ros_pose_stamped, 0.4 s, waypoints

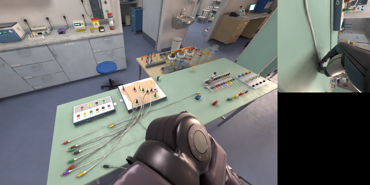R 14 -516 861, -36 -61 -71, 86 -52 1, 1, tips 13 29 104, 13 50 106, 6 37 61, -9 34 55, -18 33 49. Base. Head -56 48. Camera 92 -68 1482, 37 -56 -74, -83 -55 0
pose: {position: {x: 0.0135, y: -0.5164, z: 0.8610}, orientation: {x: 0.806, y: 0.453, z: -0.332, w: 0.190}}
gripper: {position: 0.0014}
thumb: {thumb_x: 0.0128, thumb_y: 0.0292, thumb_z: 0.1041}
index: {index_x: 0.0130, index_y: 0.0495, index_z: 0.1061}
middle: {middle_x: 0.0056, middle_y: 0.0369, middle_z: 0.0611}
ring: {ring_x: -0.0086, ring_y: 0.0336, ring_z: 0.0545}
little: {little_x: -0.0182, little_y: 0.0332, little_z: 0.0487}
base: {forward: 0.0000, left: 0.0000, turn_left: 0.000}
head: {pan: -0.986, tilt: 0.830}

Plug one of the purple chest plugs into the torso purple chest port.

pose: {position: {x: 0.0111, y: -0.5162, z: 0.8884}, orientation: {x: 0.807, y: 0.452, z: -0.332, w: 0.187}}
gripper: {position: 0.0005}
thumb: {thumb_x: 0.0127, thumb_y: 0.0350, thumb_z: 0.1030}
index: {index_x: 0.0142, index_y: 0.0416, index_z: 0.1039}
middle: {middle_x: 0.0056, middle_y: 0.0370, middle_z: 0.0568}
ring: {ring_x: -0.0086, ring_y: 0.0335, ring_z: 0.0513}
little: {little_x: -0.0177, little_y: 0.0332, little_z: 0.0459}
base: {forward: -0.0001, left: 0.0001, turn_left: 0.000}
